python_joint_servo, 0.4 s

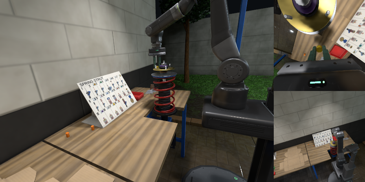R joints 8 23 90 0 67 51, 482 -130 304, 0 -1 -100, 86 51 0, 21. Torso joints 518. Base. Camera 165 751 418, 47 -83 -30, -88 -47 -8
arm.servo_j([0.147, 0.401, 1.567, -0.005, 1.167, 0.891])
arm.gripper.move(0.021)
torso.move(0.518)
base.move(0.000, 0.000, 0.000)

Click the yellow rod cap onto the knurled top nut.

arm.servo_j([-0.001, 0.212, 1.605, -0.003, 1.326, 0.801])
arm.gripper.move(0.000)
